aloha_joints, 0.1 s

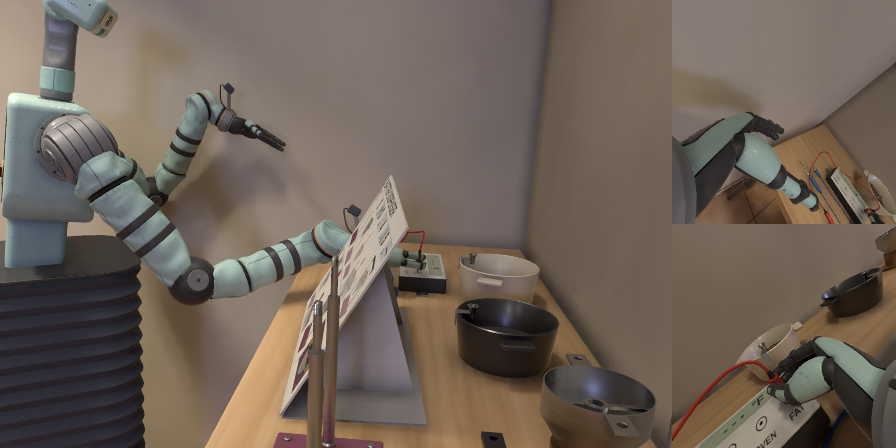R joints 36 20 0 77 -19 -50 149, 703 -368 70, 95 17 -24, 16 -98 -6, 10, tips 13 27 104, 18 50 106, 4 50 105. L joints 48 23 -3 121 68 -111 144, 555 109 273, 40 -86 -31, -79 -49 36, 81, tips 13 10 103, 18 -89 104, 3 -89 105. Torso joints 243. Base. Camera -43 -1411 438, 45 86 -23, 89 -46 4
[0.842, 0.397, -0.045, 2.110, 1.190, -1.929, 2.507, 1.00, 0.013, 0.010, 0.103, 0.018, -0.089, 0.104, 0.003, -0.089, 0.105, 0.622, 0.348, 0.009, 1.341, -0.325, -0.878, 2.594, 0.12, 0.013, 0.027, 0.104, 0.018, 0.050, 0.106, 0.004, 0.050, 0.105, 0.243, 0.000, 0.000, 0.000]

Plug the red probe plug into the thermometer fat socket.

[0.842, 0.396, -0.045, 2.110, 1.189, -1.928, 2.506, 1.00, 0.013, 0.010, 0.103, 0.018, -0.089, 0.104, 0.003, -0.089, 0.105, 0.621, 0.345, 0.009, 1.336, -0.334, -0.872, 2.599, 0.00, 0.016, 0.039, 0.100, 0.017, 0.042, 0.103, 0.003, 0.046, 0.104, 0.243, 0.000, 0.000, 0.000]
